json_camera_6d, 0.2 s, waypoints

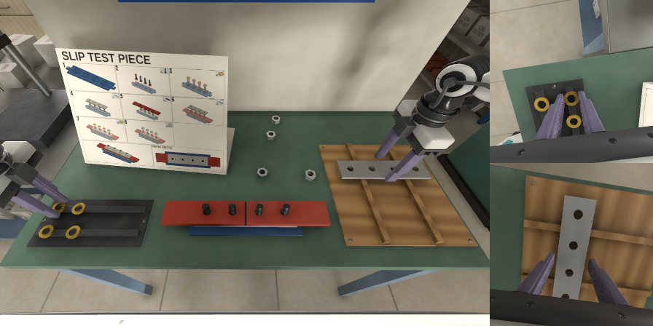R 383 6 576, 0 61 79, 0 79 -61, 68. L -464 105 522, 0 61 80, 1 -80 61, 29. Base. Head 0 53. Camera 1303, 0 -61 -80
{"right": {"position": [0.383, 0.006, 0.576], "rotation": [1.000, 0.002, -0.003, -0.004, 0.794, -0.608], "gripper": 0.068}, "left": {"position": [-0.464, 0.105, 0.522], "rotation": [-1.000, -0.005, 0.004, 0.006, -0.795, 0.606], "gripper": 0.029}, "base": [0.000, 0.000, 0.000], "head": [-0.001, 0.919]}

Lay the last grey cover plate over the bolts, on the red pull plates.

{"right": {"position": [0.383, 0.013, 0.586], "rotation": [1.000, 0.005, -0.005, -0.007, 0.795, -0.606], "gripper": 0.028}, "left": {"position": [-0.464, 0.105, 0.522], "rotation": [-1.000, -0.007, 0.007, 0.010, -0.794, 0.608], "gripper": 0.000}, "base": [0.000, 0.000, 0.000], "head": [0.002, 0.919]}
